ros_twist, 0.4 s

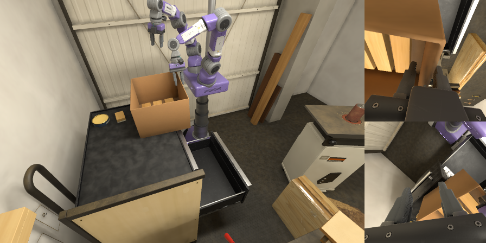R 393 101 1454, 6 -12 -99, -80 59 -12, 50. L 319 331 1275, -1 32 -95, -99 10 5, 34. Camera 574 1252 1795, -21 -72 -66, -95 30 -3

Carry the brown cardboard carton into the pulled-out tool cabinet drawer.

right_twist: {linear: {x: 0.001, y: 0.002, z: -0.001}, angular: {x: 0.00, y: 0.00, z: 0.03}}
right_gripper: {position: 0.050}
left_twist: {linear: {x: 0.001, y: -0.002, z: 0.010}, angular: {x: 0.00, y: -0.01, z: 0.01}}
left_gripper: {position: 0.050}
